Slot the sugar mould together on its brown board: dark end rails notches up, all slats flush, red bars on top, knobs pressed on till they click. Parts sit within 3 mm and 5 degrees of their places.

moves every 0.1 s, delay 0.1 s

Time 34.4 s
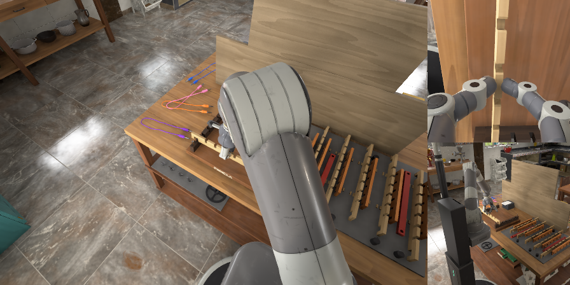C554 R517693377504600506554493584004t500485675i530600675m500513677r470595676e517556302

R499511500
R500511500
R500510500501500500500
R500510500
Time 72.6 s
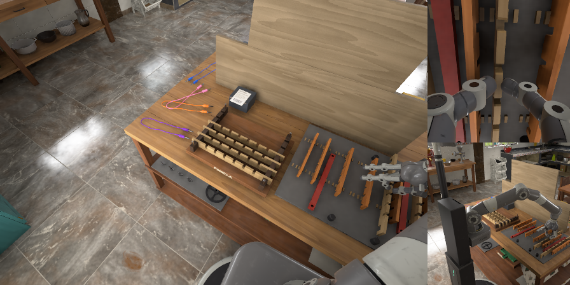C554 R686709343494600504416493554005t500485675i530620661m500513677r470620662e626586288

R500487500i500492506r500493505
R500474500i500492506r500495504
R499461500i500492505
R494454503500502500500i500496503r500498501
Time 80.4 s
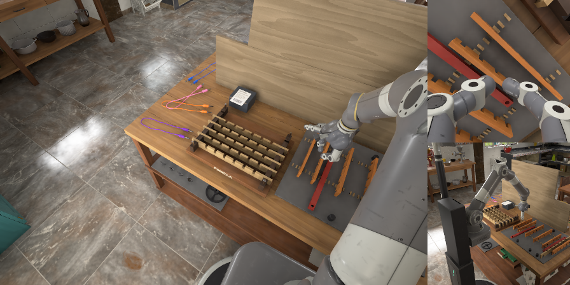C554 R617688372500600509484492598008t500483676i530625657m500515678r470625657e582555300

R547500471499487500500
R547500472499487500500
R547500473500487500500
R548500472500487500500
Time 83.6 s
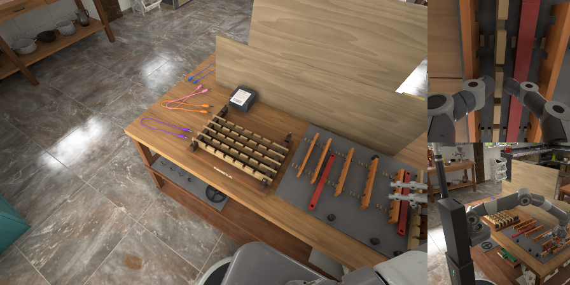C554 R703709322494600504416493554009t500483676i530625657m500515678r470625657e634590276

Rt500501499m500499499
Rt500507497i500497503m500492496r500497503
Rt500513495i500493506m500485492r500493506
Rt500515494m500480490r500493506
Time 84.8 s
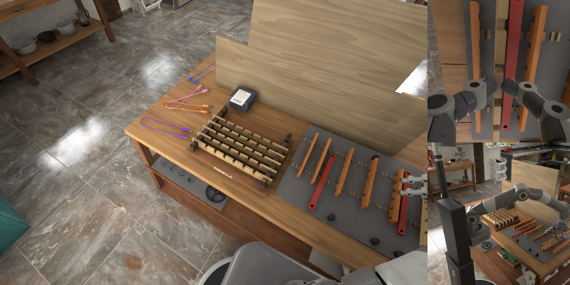C554 R701691323495600504417493555004t500485675i530605671m500513677r470605671e628579274

R458488528500512501500
R456497530500514500500
R455499531500514500500
R454499531500513501500i500498501
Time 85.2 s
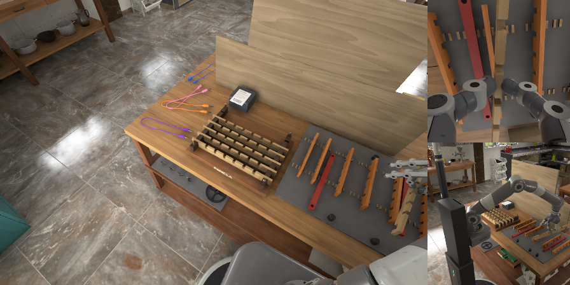C554 R684683335496600505428493569004t500485675i530599675m500513677r470600675e618567278

R456500530500513501500e475486519
R456500530500513501500e475488519
R454499531500513500500
R454499530500512500500
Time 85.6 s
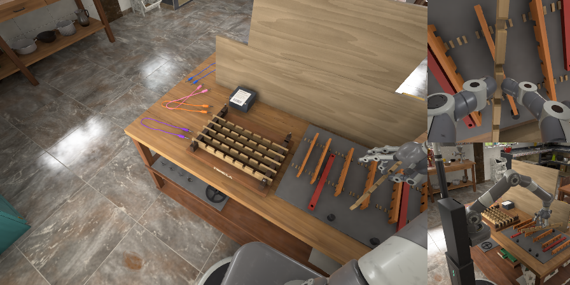C554 R664684348496600506443493582004t500485675i530597676m500513677r470599675e607561286

R455499530500512501500
R456500531500513501500
R456500531500513500500
R454500530500513500500
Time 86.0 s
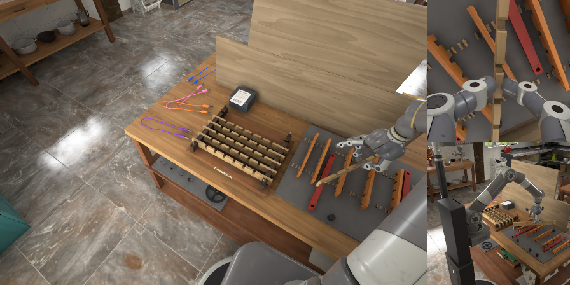C554 R644683362497600507461493592004t500485675i530597676m500513677r470599675e597557293

R454499530500513500500
R455499531500513500500
R456500531500513500500
R455500530501513500500
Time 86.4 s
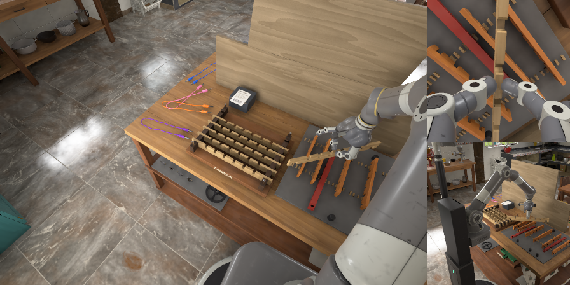C554 R627683373499600507477493597004t500485675i530597676m500513677r470599675e585557301

R455500530501513500500
R455499530500513500500
R455500531500512500500
R455500531501512500500
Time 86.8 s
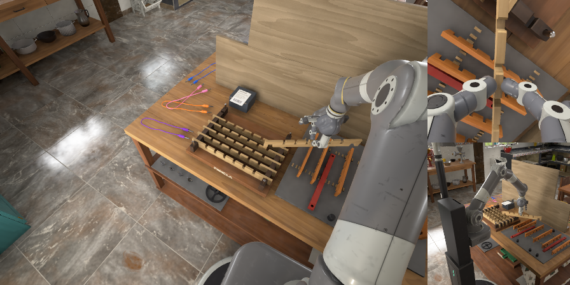C554 R604683388500600507500493600004t500485675i530597676m500513677r470599675e573558308

R455500530501513500500
R456499530500513500500
R455499531500513500500
R455500531501513500500
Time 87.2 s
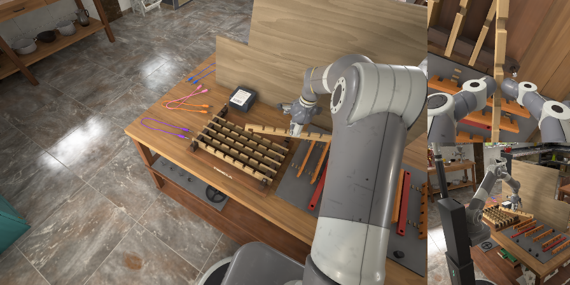C554 R584683402502600507520493598004t500485675i530597676m500513677r470599675e561563315

R455500530501513500500
R456499530500513500500
R456500530500512500500
R460504528501512500500
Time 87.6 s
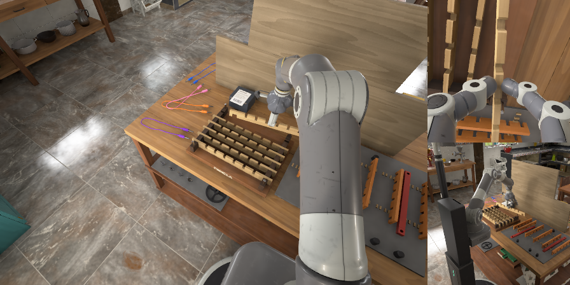C554 R564683415503600506540493591004t500485675i530597676m500513677r470599675e549572323

R465509524501511501500
R478516515501507501500
R490521507
R497517502
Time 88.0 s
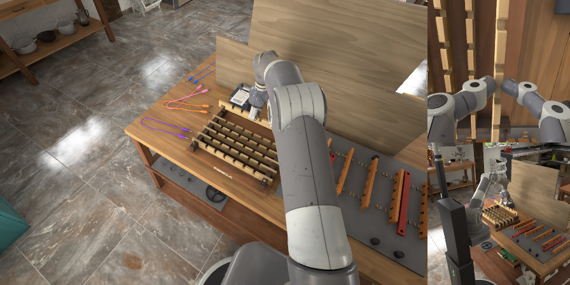C554 R549688425504600506554493584004t500485675i530597676m500513677r470599675e542584328

R499510500
R500504500
R501501500
hold
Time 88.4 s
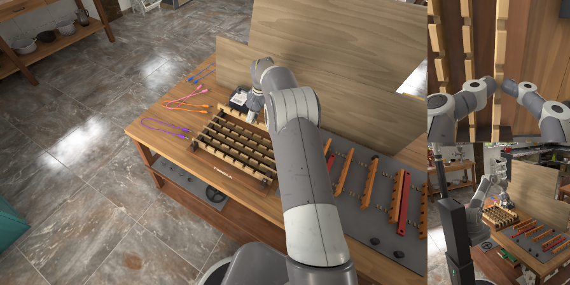C554 R548693426504600507554492584004t500485675i530597676m500513677r470599675e541587330

hold
hold
hold
R500504499
R499509499500500499500
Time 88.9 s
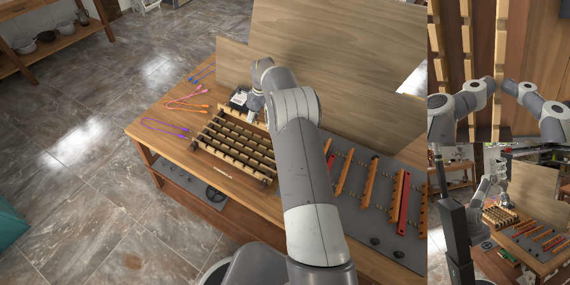C554 R548693426504600507553492584004t500485675i530597676m500513677r470599675e541587330

R499511500
R500510500
R500510500
R500510500
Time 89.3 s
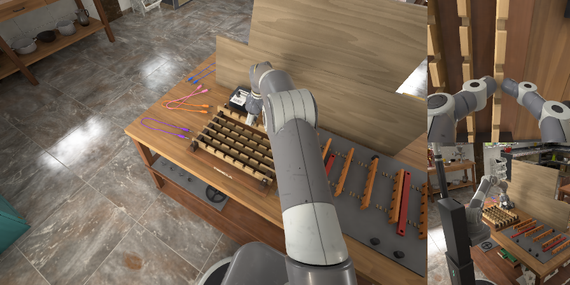C554 R548698426505600507553492584004t500485675i530597676m500513677r470599675e541589331

R500510500
R500510499
R500510499
R500509500
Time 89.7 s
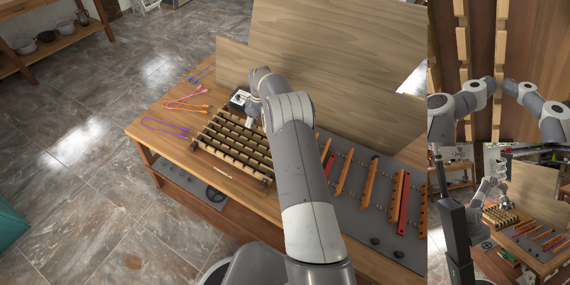C554 R548703426505600507553492584004t500486675i530597676m500513677r470599675e541591332

R500505500
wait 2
Rt500509496m500484493
Rt500503499m500495498
R500498500t500499500m500501500
R500496500t500498500m500502500
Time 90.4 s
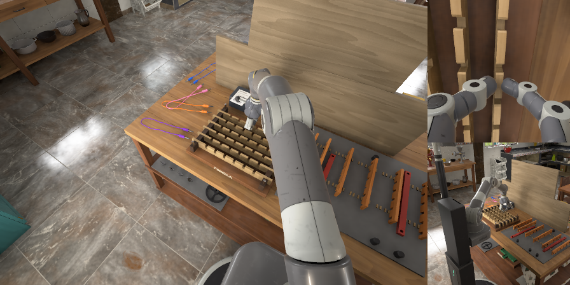C554 R548705426504600507553492584005t500485675i530597676m500513678r470599675e541593332

R500489500t500497500m500503500
R501480499t500500499m500499500
R506470496500499500500t500498500i500508496m500502500r500507496
R511466493500497500500t500498500i500516491r500514491
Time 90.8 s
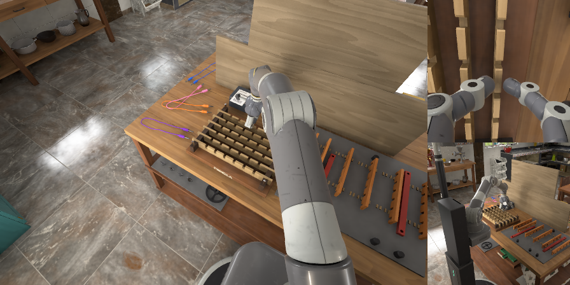C554 R548701426504600507553492584010t500483675i530597676m500516678r470599675e541590331

R516473491501491500500t500497501i500516490r500514491
R518485489501485500500i500512492r500514490
R521494488501482501500m500501500r500513490
R525498487501482501500i500506495r500510492
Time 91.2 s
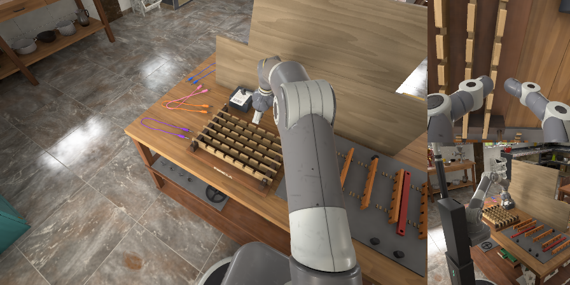C554 R554689422503600509542490590013t500481676i530612667m500517678r470614666e545579326

R526499485501482500500i500505496r500506495
R526499485501482500500i500505496
R526500485501482501500r500501499
R527500485501482501500i500505496
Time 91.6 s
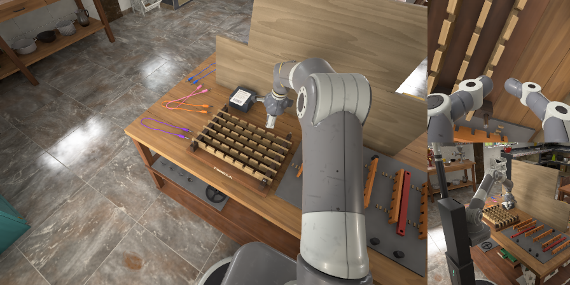C554 R565688416500599512515489598014t500480676i530617663m500518678r470624658e555572322

R527500484501483500500i500505495e520491491
R525500485501483500500
R525500485501482500500i500505496r500502498
R527499485501482500500i500503497
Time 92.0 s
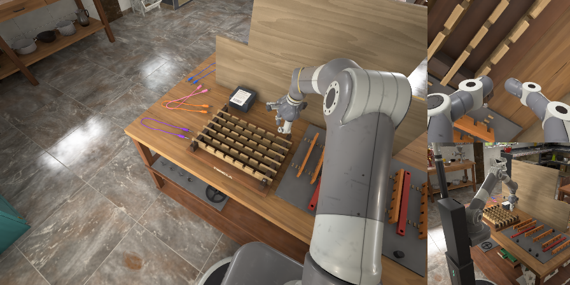C554 R575688410497599513491487599014t500480676i530621661m500518678r470623658e565567318

R527500485501482501500
R526500485501482501500i500505496
R527500485501483500500i500503497
R527500485501483500500
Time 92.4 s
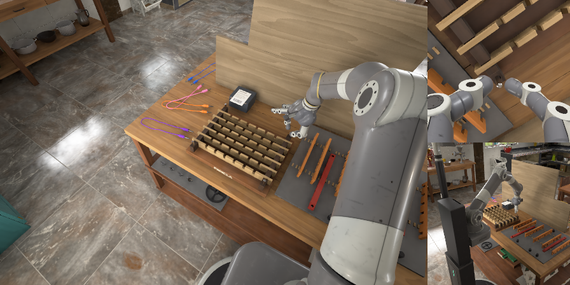C554 R588688403492599513460485591014t500480676i530620661m500518678r470623659e576565313

R526500485501482501500i500505496
R526500485501482501500i500503497
R526501486501482500500
R524502487501482500500i500505496
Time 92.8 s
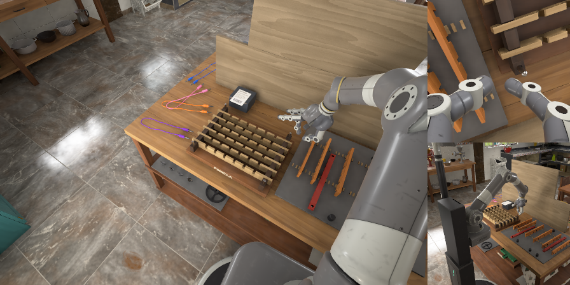C554 R600688396488598513437483576014t500480676i530621660m500518678r470623659e587565308

R521505488501482500500i500503497
R518511489501484501500
R516521491501490500500i500505496
R513528494500496500500i500503497
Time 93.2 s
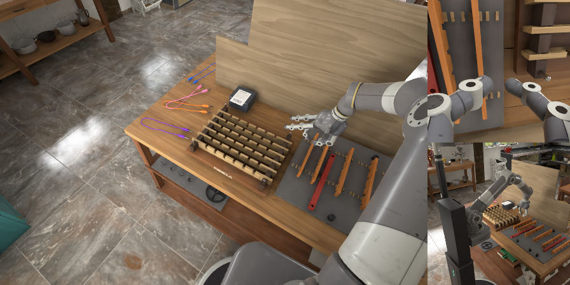C554 R609690391484598511419481556014t500480676i530620661m500518678r470623659e596568305

R507526496
R503517498i500505496
R500507499i500503497
hold
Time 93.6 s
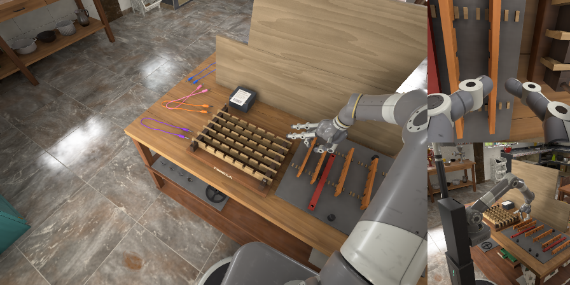C554 R613701389484598510417481553014t500480676i530619662m500518678r470623659e600574307

Ri500505496
Ri500505496
R500501500
R500508501i500503497
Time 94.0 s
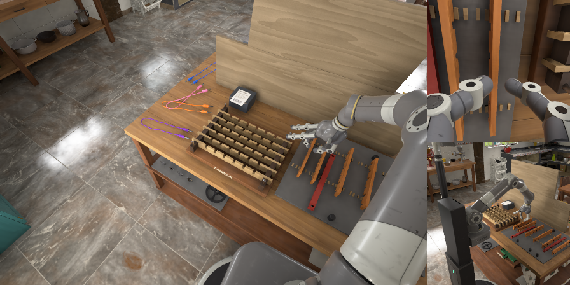C554 R613701389484598510417481553014t500480676i530622660m500518678r470623659e600574307

R500514501
R500514500500499500500
R500510500
R500508500
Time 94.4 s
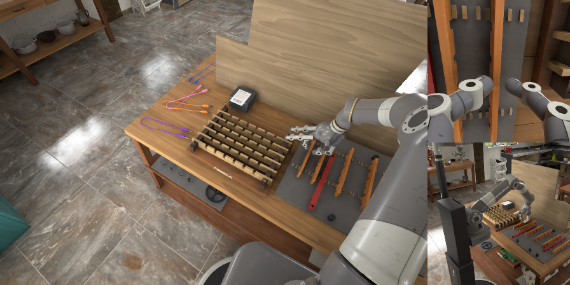C554 R613706389484598510417481553014t500480676i530624657m500518678r470623659e601577308

R500507500
hold
hold
R500500500t500504500m500496500
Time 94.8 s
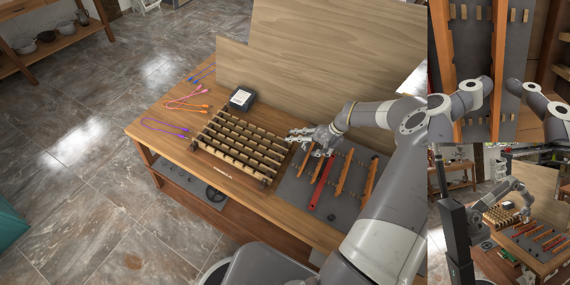C554 R613709389484598510417481553014t500480676i530625657m500518678r470623659e601579309

Rt500505500r500502498
Rt500505500m500496500
Rt500505500m500496500
Rt500503499i500499501m500495499r500502498
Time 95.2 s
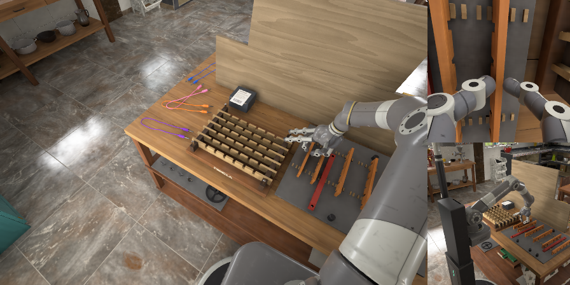C554 R613709389484598510417481553008t500484676i530625657m500515678r470622659e601579309

Rt500507496i500494505m500487494r500499501
Rt500512494i500493506m500480490r500495504
Rt500513494i500492506m500479490r500492506
R500498500t500514494i500492506r500491507
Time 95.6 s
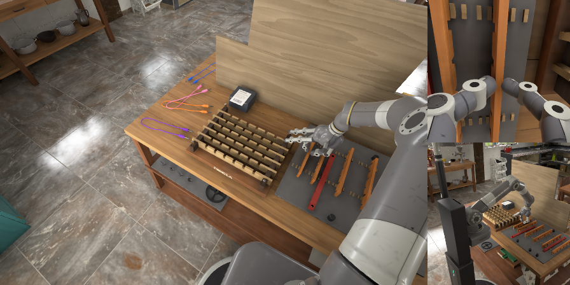C554 R613709389484598510417481553005t500485676i530620661m500513677r470620661e601579309

R500491500i500492506r500492506
R500481500i500492505r500492505
R500468500i500492505
R497458500i500492505r500495503
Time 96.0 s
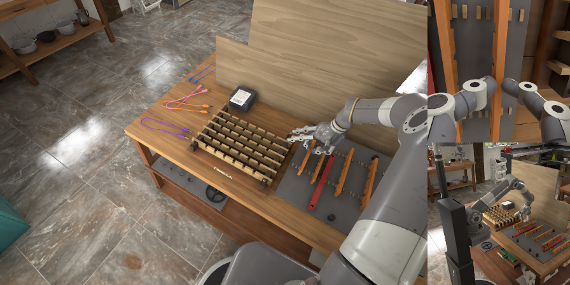C554 R613703389484598510417481553004t500485675i530609669m500513677r470608670e601576308

R488455503i500492505r500494504
R476460506i500492505r500493504
R463475510i500493503r500496502
R454489513
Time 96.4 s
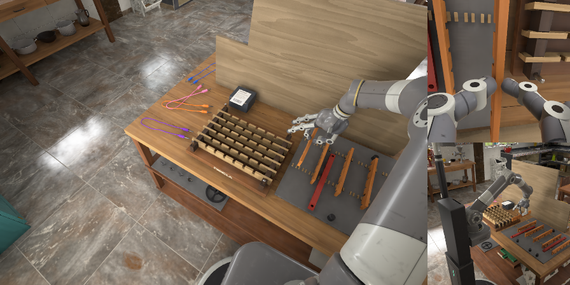C554 R606685391484598510417481553004t500485675i530600674m500513677r470601674e595566304

R451497515500500500500i500497501r500499500
R450499514
R450500513i500498501r500497501
R450500514r500496501
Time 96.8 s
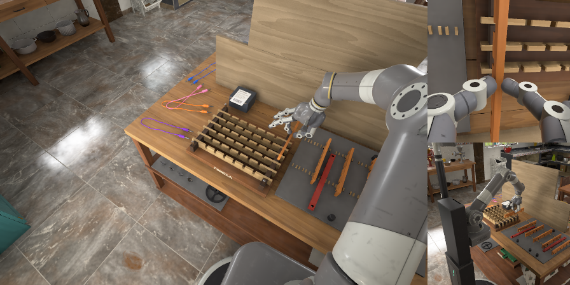C554 R584684397484598510417481553004t500485675i530596676m500513677r470599675e585563307

R450500514
R450500514
R450499514
R450500514e472504512
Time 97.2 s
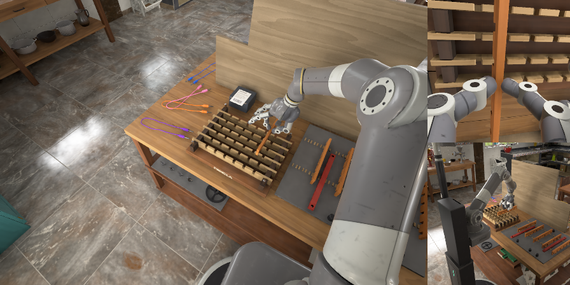C554 R562684403484598510417481553004t500485675i530595676m500513677r470595676e575563312

R450500514
R450500514
R451499514
R451500513
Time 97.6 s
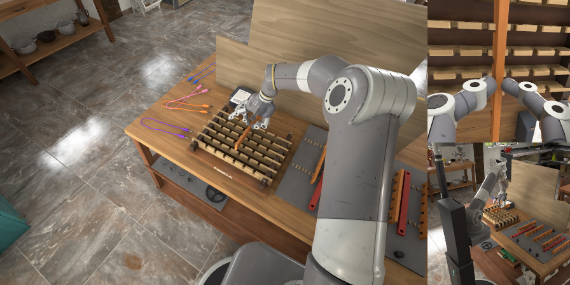C554 R539684409484598510417481553004t500485675i530595676m500513677r470595676e563566317

R450500513
R451500514
R454503513
R460507511
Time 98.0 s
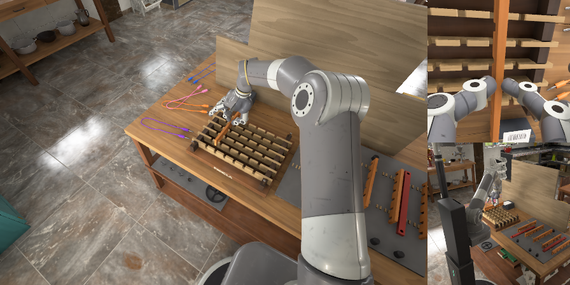C554 R517684415484598510417481553004t500485675i530595676m500513677r470595676e551571322

R473514507
R485519504
R495518502
R499512500
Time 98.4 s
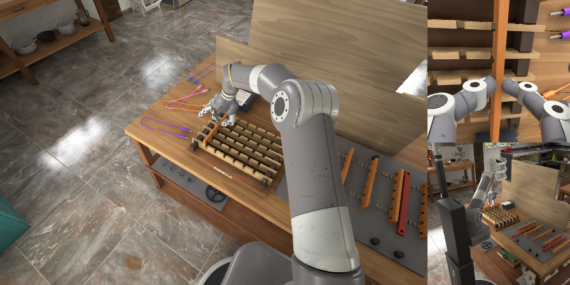C554 R507691418484598510417482553004t500485675i530595676m500513677r470595676e544579326

R501506499
hold
hold
hold
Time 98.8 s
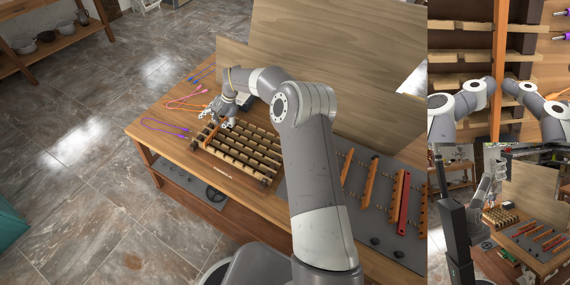C554 R507693418484598510417481553004t500485675i530595676m500513677r470595676e544580327

hold
R500503500499500499500
R500507500498500498500
R500510500
R501510501
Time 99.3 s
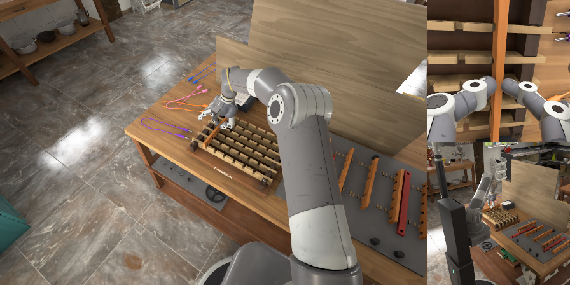C554 R507695418486599508417483553004t500485675i530595676m500513677r470595676e543582328

R501511500
R500511500
R500511500
R501511499
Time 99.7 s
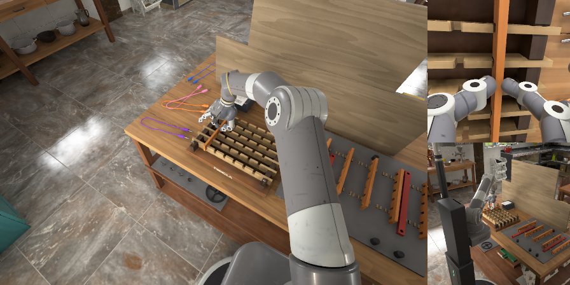C554 R507700418486599508417484553004t500485675i530595676m500513677r470595676e542585329

R501510499
R500509500
R500505500
R500502500
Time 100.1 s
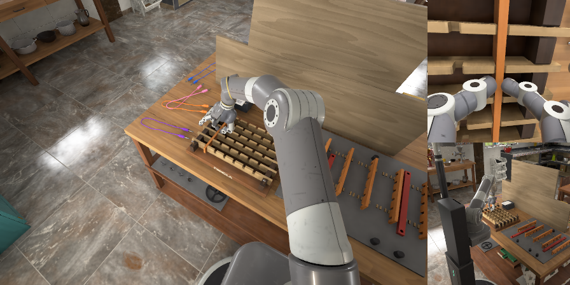C554 R507704418486599508417484553004t500485675i530595676m500513677r470595676e542587330

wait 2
Rt500507497m500490496
R500500499t500499500m500499500
R500499499t500498500m500501500
R500497500t500497500m500502500
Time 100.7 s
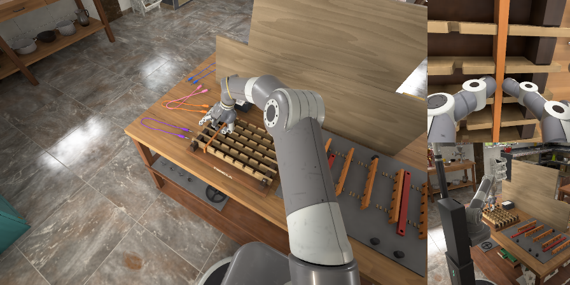C554 R507705418486599508417483553007t500484676i530595676m500514678r470595676e542587330

R500490500t500497500m500503500
R501480500t500500499i500502499m500500499r500502499
R507468498t500498500i500510495m500501500r500510495
R516463495i500517491m500501500r500519490
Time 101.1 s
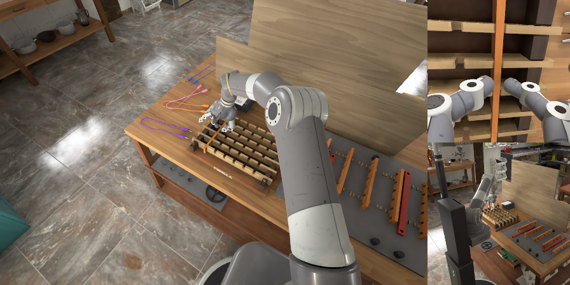C554 R507698418486599509417483553011t500482675i530595676m500516677r470596675e543585329

R532471490i500517490m500502501r500520488
R544485485i500516489r500517488
R551495484i500514490r500511491
R551499484i500510492r500507494
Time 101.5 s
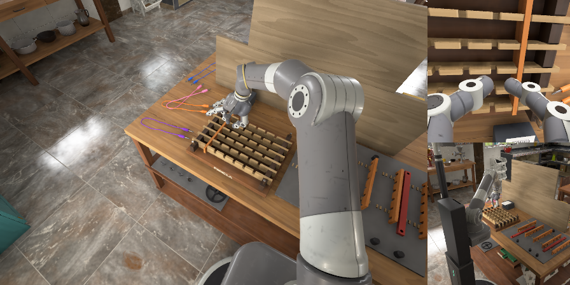C554 R520688414486599509417483553013t500481675i530614666m500517678r470616663e551573323

R551500484500500500500i500506495r500504497
R551499483
R552499483r500501499
R551500484
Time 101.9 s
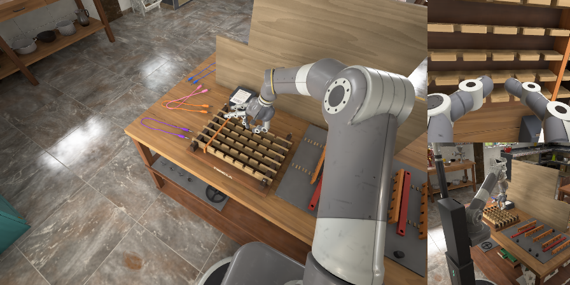C554 R546688406485598509417483553014t500481675i530624658m500518678r470624657e563567318

R550501484500500500500
R551500484t500499500
R552499483
R552500483
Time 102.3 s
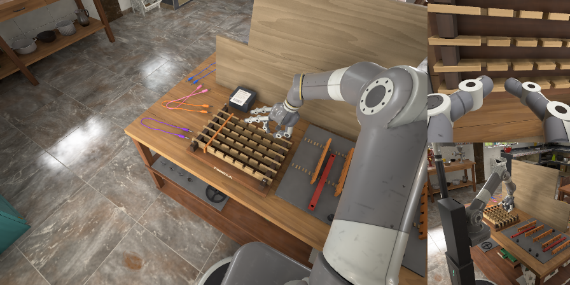C554 R568688399485598510417482553014t500480675i530624657m500518678r470624657e575564312

R551500484500500501500
R551500483
R551500483
R551500484
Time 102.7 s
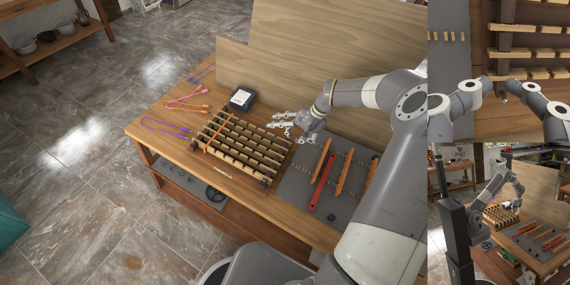C554 R591688392484598510417481552015t500480675i530624657m500518678r470624657e587563306

R551500484
R551501484
R550505484
R546512485
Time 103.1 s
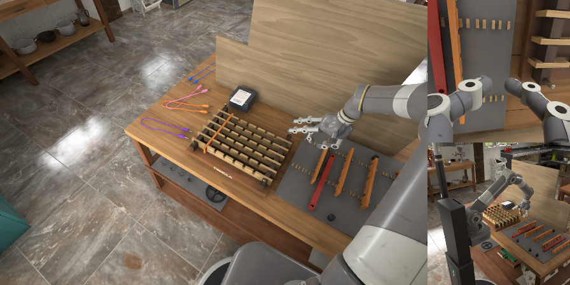C554 R611688386484598510417481552015t500480675i530624657m500518678r470624657e597565301

R533523489
R518530494e512518506
R507525498e506513507
R501515500e502507504
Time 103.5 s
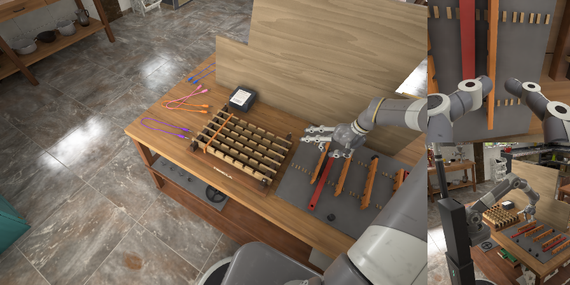C554 R626699381484598510417481553015t500480675i530624657m500518678r470624657e605572301

R500506500e500503502
Re500501501
hold
hold
R500508500
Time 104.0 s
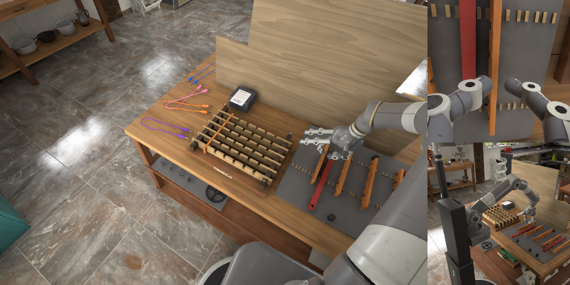C554 R626701381484598510417482553015t500480675i530624657m500518678r470624657e606574302

R500515500
R500514500
R500509500501500500500
R500508499
